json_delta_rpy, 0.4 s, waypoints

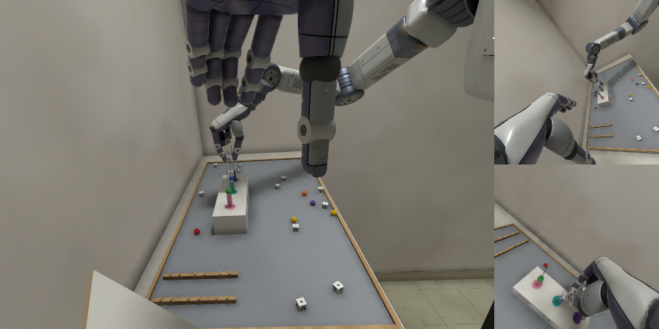R 562 -263 176, -1 9 -100, 99 14 0, 3, tips 15 33 124, 16 57 126, 7 45 63, -10 43 55, -22 41 51. L 479 151 363, 11 -23 -97, -40 88 -26, 96, tips 15 12 123, 21 -106 124, 4 -106 125, -13 -107 122, -28 -104 102. Base. Camera 493 349 408, 3 -92 -39, -100 -1 -7

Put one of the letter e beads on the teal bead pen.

{"right": {"position": {"x": 0.3, "y": -0.3, "z": -27.8}, "rotation": {"roll": 0.0, "pitch": -0.1, "yaw": 0.0}, "grip": 0.00, "thumb": {"thumb_x": 0.0, "thumb_y": 1.0, "thumb_z": -0.5}, "index": {"index_x": 0.0, "index_y": -0.9, "index_z": -0.5}, "middle": {"middle_x": 0.0, "middle_y": 0.0, "middle_z": -0.2}, "ring": {"ring_x": -0.2, "ring_y": 0.4, "ring_z": -0.3}, "little": {"little_x": 0.7, "little_y": -0.7, "little_z": 0.2}}, "left": {"position": {"x": 0.1, "y": -0.1, "z": 0.0}}, "base": {"forward": 0.0, "left": 0.2, "turn_left": 0.0}}
